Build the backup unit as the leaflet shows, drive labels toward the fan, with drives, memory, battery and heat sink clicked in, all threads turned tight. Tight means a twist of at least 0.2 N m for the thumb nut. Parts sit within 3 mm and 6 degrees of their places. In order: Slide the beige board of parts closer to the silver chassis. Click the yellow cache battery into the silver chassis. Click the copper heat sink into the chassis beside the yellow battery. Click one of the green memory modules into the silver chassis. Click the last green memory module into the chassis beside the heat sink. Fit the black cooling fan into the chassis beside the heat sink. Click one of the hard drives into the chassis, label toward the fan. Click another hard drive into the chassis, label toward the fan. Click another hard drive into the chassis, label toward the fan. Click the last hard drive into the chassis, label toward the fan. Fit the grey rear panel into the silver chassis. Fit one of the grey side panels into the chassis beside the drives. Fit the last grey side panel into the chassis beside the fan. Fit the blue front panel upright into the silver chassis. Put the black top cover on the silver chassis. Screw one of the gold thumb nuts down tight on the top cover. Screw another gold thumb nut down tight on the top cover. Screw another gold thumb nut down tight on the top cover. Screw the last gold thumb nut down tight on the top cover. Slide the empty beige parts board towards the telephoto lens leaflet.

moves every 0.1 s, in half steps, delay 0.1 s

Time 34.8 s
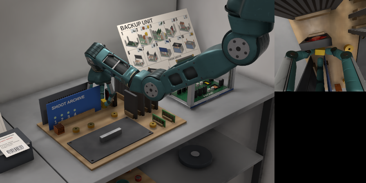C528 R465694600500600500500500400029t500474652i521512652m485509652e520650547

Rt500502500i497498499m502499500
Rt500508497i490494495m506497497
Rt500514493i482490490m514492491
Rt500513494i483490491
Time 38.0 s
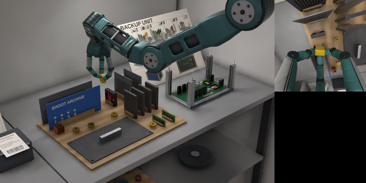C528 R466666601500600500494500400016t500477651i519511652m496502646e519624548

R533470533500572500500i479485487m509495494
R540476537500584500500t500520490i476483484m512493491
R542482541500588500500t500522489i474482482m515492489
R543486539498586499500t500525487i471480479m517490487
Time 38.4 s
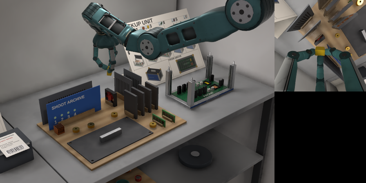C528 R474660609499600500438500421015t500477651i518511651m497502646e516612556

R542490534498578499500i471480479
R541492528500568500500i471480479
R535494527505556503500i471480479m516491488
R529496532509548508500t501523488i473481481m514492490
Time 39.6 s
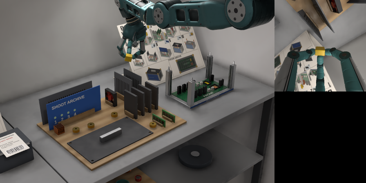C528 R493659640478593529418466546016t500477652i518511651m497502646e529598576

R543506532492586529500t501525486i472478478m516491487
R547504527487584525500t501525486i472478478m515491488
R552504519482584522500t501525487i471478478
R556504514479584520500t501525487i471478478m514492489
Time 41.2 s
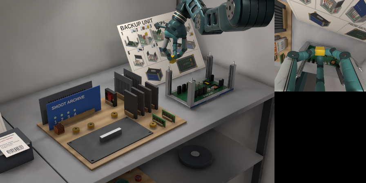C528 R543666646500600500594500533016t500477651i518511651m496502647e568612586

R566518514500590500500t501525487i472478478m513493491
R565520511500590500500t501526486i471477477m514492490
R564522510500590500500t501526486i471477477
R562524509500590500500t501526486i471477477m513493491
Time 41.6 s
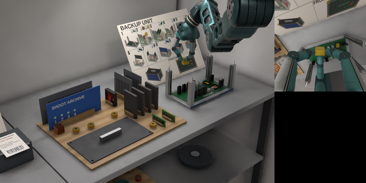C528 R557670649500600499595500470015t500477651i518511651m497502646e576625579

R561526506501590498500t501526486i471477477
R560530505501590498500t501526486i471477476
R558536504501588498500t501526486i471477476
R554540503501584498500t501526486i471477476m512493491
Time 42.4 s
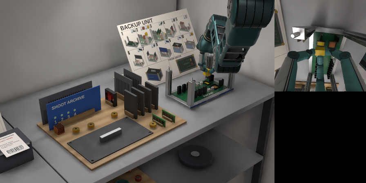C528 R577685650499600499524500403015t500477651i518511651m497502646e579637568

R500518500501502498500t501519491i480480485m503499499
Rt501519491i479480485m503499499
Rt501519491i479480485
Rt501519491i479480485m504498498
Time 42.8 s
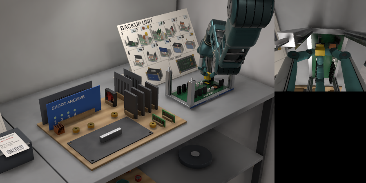C528 R577688651500600500523500403016t500477651i518511651m496502647e579638568

R501502498t501519491i479480485
R502508501t501519491i479480485
R502516504503502499500t501519491i479480484
R501516503t501519491i479480484m504498498
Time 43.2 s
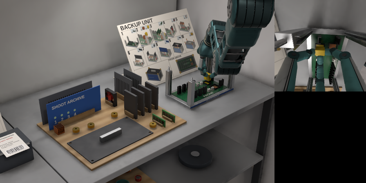C528 R577689651500600500523500403016t500477651i518511651m496502647e579638568

R498512499t501519491i479480484m504498498
R498508499502500501500t501519491i479479484m504498498
R498510499t501519491i479479484m504498498
R501510498t501519491i479479484m504498498
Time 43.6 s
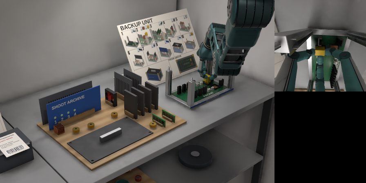C528 R577691651499600502522502402016t500477651i518511651m496502647e579638567

R500508500t501520491i479479484m504498498
Rt501521490i478479483m505498497
Rt501521490i478478483
R502500501t501523488i475477480m508496495
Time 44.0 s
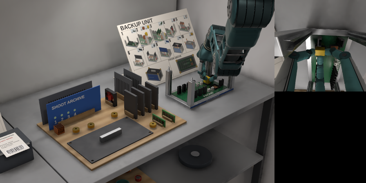C528 R577693651499600502522502402016t500477651i518511651m496502647e579638567

Rt501523488i475477480m508496495
Rt501523488i475477480
R500506500t501520490i479479484m503499499
R500510500t501520490i479479484
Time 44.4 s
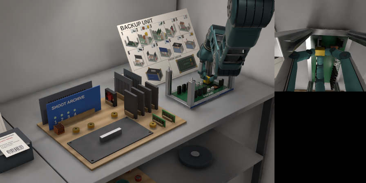C528 R577693651499600502522502402016t500477651i518511651m496502647e579639567

R499514497t501521490i478478483m504498498
R499518497t501523488i475477480m507496496
Rt501526486i472475477m510495494
Rt501526486i473476478m511494493
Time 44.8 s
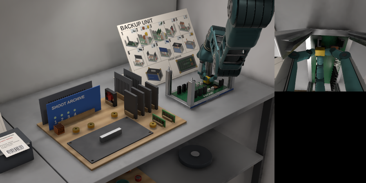C528 R577693651499600503522503402015t500477651i518510651m496502646e579639566

Rt501525487i474476479
Rt501525487i474476479
Rt501525487i474476479
R499520494t501525487i474476479m510495494
R498522492t501525487i474476479
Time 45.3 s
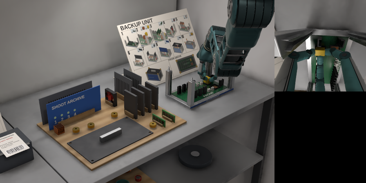C528 R577693651500600503522503402015t500477651i518510651m497502646e579639566

R498522492t501525487i474476479m510495494
Rt501525487i474476479m510495494
R503522495t501525487i474476479m510495494
R506522499t501525487i474476479m510495494
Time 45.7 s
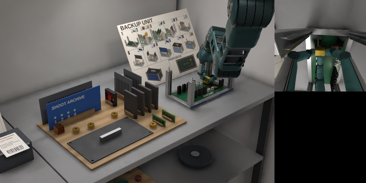C528 R576694650500600503522503402015t500477651i518510651m496502647e579639566

R506520502t501525487i474476479
R502520504t500524487i471483480m518489484
R498520503
R497520501
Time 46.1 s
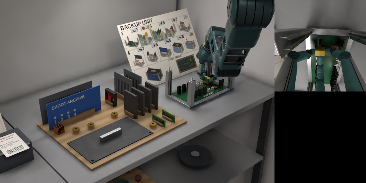C528 R576694650500600503522503402015t500478651i518511651m497502646e579639566

hold
R503520499
hold
hold
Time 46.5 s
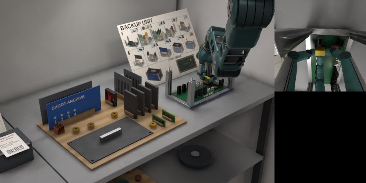C528 R576694650500600503522503402015t500478651i518511651m497502646e579639566

R503510499497500501500
R501504498500500500500t500518492i477487487m514492490
R500502500t500507498i492495497m505497497
Rt500499500i500500501m499500500
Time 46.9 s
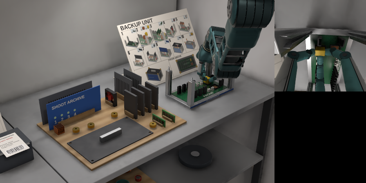C528 R576693650500600504522504402016t500477651i519511651m497502646e579640565

Ri501500500
Rt500499499i501501499m499501499
Rt500499499i501501499m498501499
Rt500498500i502501500m498501500
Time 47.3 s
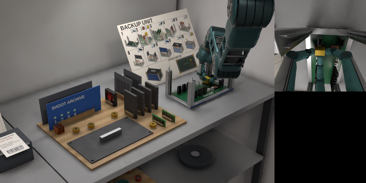C528 R576694650500600503522503402020t500475651i521512651m495503646e579640565

Rt500498500m498501500
R500498500t500497500i503502500m497502501
R500484500t500494501i505503501m486508504
R498466499t500496501m483510505
R497438498m484509505
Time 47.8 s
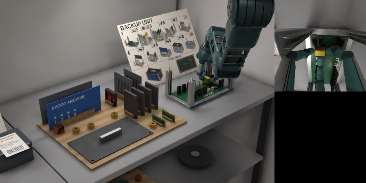C528 R576693650500600503522503402029t500471651i524514651m490506647e579640565

R495416494500498500500i502501501m490506503
R486398485500496500500
R475392476498492499500m497502500
R464394468497490501500m498501500
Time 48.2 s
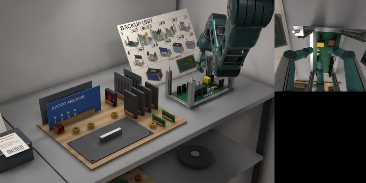C528 R575677649500600504523504403045t500469652i527516652m475515652e578639566

R453400458499488502500
R443410449499484502500
R434420440498480499500
R431430435498478499500
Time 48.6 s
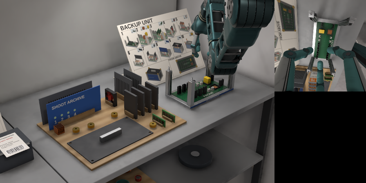C528 R566657641499600504531504405046t500468652i527516653m473516652e575638568

R424440431499474497500
R419450427499472497500
R415458427501472498500
R413464433503472499500
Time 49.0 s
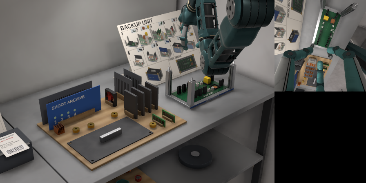C528 R552644627501600505547504412046t500468652i527516653m473516652e567638567

R409468438507472500500
R403472443511472502500
R400476444512472504500
R400482441509472504500
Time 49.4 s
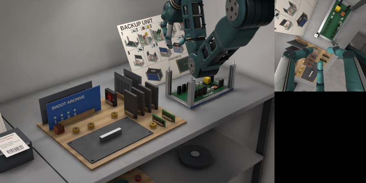C528 R534637614499599511563509423046t500468652i527516653m473516652e557638563

R401488436508472503500
R403496433503472502500
R406502428502472501500
R412510423498470499500
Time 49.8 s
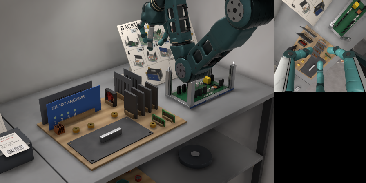C528 R513634602495599516577514438046t500468652i527516653m473516652e546639557

R416516421495470497500
R421522417492472494500
R426526417493474493500
R435528426493476493500
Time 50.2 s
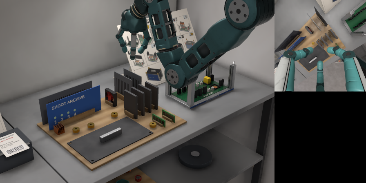C528 R496637585494599513588511454046t500468652i527516653m473516652e538640548

R438526435495478494500
R430526440495480497500
R418530439497480501500
R411534439499480502500
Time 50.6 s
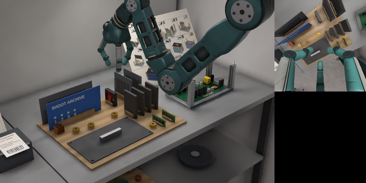C528 R482643571498600508595505469046t500468652i527516653m473516652e532640540

R408540439499480502500
R406544443499482502500
R408550446498484503500
R410558455498486503500
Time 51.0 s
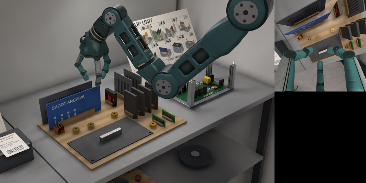C528 R464651558497600507598504482046t500468652i527516653m473516652e527639532

R411564463501486503500
R412572473503484502500
R416580484501484503500
R427586501501486503500
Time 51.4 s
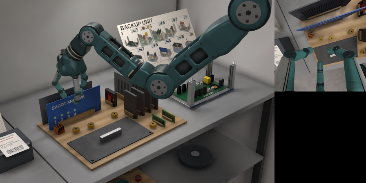C528 R444666549496600507600504494046t500469652i527516653m473516652e520635527

R440588517501488503500
R457578527502492504500
R473564532502496504500
R486546527501498503500
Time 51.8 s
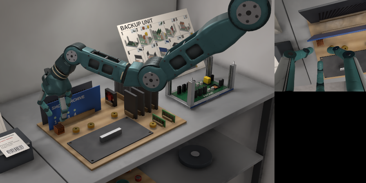C528 R433681551496600506600504501046t500469652i527516653m473516652e516631529

R495532518
R498516511
hold
hold
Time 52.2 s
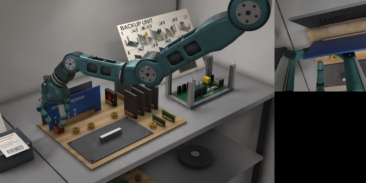C528 R431688555495600506600505502046t500469652i527516653m473516652e514628531

hold
R507492493
R513484485
R516480480
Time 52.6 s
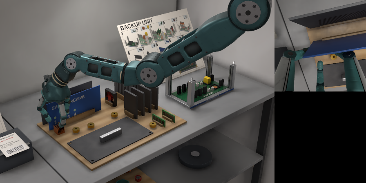C528 R432687554495600506600505502046t500469652i527516653m473516652e515629531

R514482483
R510490490
hold
hold
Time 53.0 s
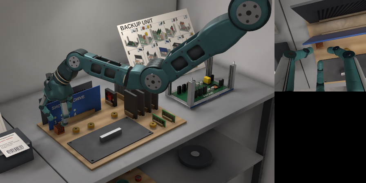C528 R434684551494600507600505502046t500469652i527516653m473516652e518633529

hold
R495508504t500502501i499499500m501499501
R490518510500502500500t500504499i493496498m506497499
R485528514t500501500i499499500m501499500
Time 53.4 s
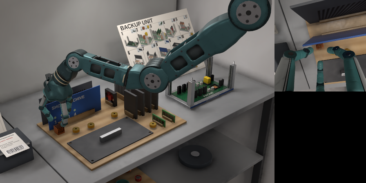C528 R434685552495600507600505502045t500469652i527515653m473516653e518632529

R483534517502504501500
R486536513
R494536508t500502500i499500500m501500500
R499530502t500504499i494496498m506497498
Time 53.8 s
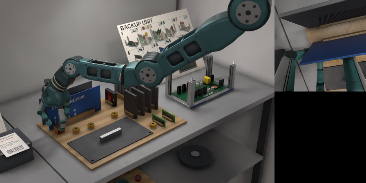C528 R431692554495600507600505500043t500470652i525515652m474515652e514628530

R500522500t500501500i499499500m501499500
R500510500t500505499i493496498m507496498
Rt500499501i502501501m498501501
hold
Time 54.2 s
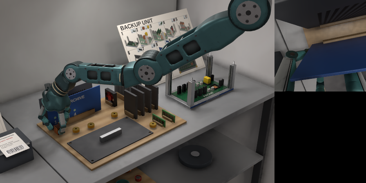C528 R431696555494600507600506500033t500475652i521512651m479512651e513627531

R500500500t500500501i502501501
Rt500504501
Rt500505500
Rt500506500
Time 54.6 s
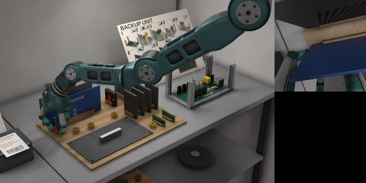C528 R431696555494600507600506500036t500475653i523513652m476514652e513627531

Rt500505498i494496498m506497498
Rt500514493i481489491m518489492
Rt500521488i472484483m528484484
hold
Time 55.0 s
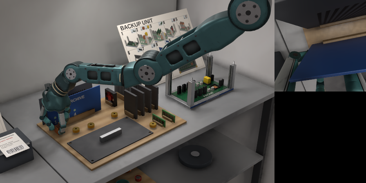C528 R431696555494600507600506500029t500480651i520512651m479512651e513627531

Rt500520489
Rt500521489i474485484m526485484
Ri474484483m527484483
Rt500521488i473484483m527484483
Rt500522488i472484482m528483482
R500498500t500523487i472483481m529483481
R500488500i472483481
R502478497
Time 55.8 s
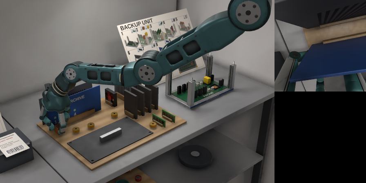C528 R431696555494600507600506500028t500480651i520511651m479512651e513627531

R506466492
R512460486
R516458484
R517462483
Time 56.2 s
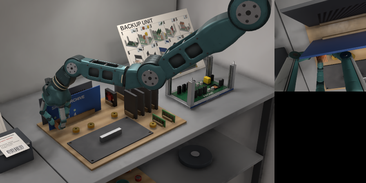C528 R432689553494600507600506500028t500480651i520511651m479512651e516630529

R513472485498500499500
R508482488
R503490495i472483481m529482481
Ri472483482m529482481
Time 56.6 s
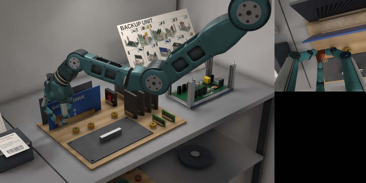C528 R435684550494600507600506500028t500480651i520511651m479512651e519634528

Ri472483482m528482481
Ri472482482m528482481
R500496500i472482482m528482481
R505484503i472482482m528482481
R512470508i472482481m528481480
R532458520i472482481m528481480
